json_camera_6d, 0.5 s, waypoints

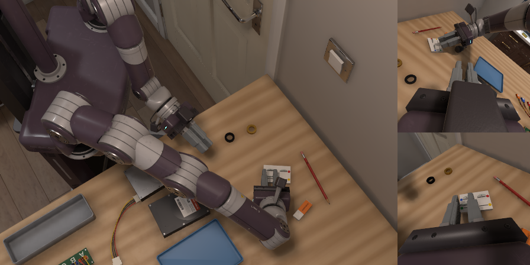R 200 121 1452, 7 -57 82, 100 3 -6, 20. L 16 35 1388, 70 71 3, -57 59 -56, 12. Camera 2256, -5 -40 -91
{"right": {"position": [0.200, 0.121, 1.452], "rotation": [-0.010, -0.821, -0.571, 0.998, 0.030, -0.060], "gripper": 0.020}, "left": {"position": [0.016, 0.035, 1.388], "rotation": [0.419, -0.378, -0.825, -0.573, 0.595, -0.564], "gripper": 0.012}}

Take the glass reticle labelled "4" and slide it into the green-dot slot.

{"right": {"position": [0.205, 0.125, 1.463], "rotation": [-0.001, -0.828, -0.561, 0.996, 0.051, -0.077], "gripper": 0.011}, "left": {"position": [0.016, 0.035, 1.388], "rotation": [0.420, -0.378, -0.825, -0.573, 0.594, -0.564], "gripper": 0.012}}
